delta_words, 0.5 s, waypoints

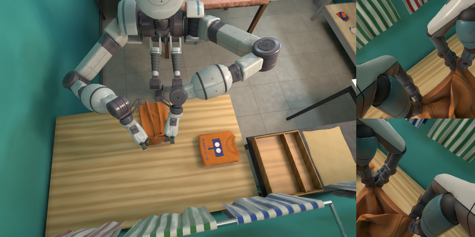R -151 881 173, 12 98 -18, 49 -21 -85, 0, tips 21 45 154, 30 64 155, 6 64 155. L -19 879 201, -4 98 -22, 8 22 97, 0, tips 21 -45 154, 29 -66 155, 6 -64 155. Base. Camera 1814, 3 94 33, 100 -3 0

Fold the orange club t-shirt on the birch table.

R left 1 away 2 open 1t502520493i499487494m501495497 L away 2 tipaway 0t502481493i500513495m501507496 B500500500
